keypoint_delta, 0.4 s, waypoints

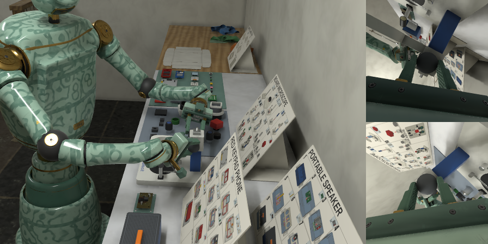R 52 685 1193, 59 31 75, -49 87 3, 41. L 61 686 1303, -13 33 -94, 97 25 -4, 40. Base. Camera 826, 1 44 90, 100 -3 0

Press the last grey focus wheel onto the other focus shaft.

R501501506495508500505491499 L500501494490497501509502500 B500500500
